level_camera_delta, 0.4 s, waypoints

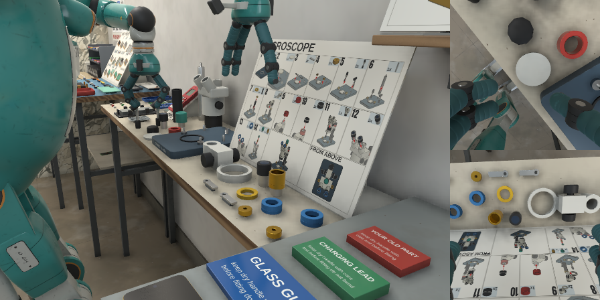R 47 74 704, 0 100 0, -49 0 87, 126, tips 0 -75 146, 12 74 147, -12 74 147. L -230 205 1050, -1 100 -1, 99 1 -17, 48, tips 0 32 139, 12 -33 140, -12 -33 140. Base. Camera 305, 0 31 95, 100 0 0

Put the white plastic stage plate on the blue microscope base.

R500500500i500500500m500500500 L509550494500483500514t500508500i500494501m500494501
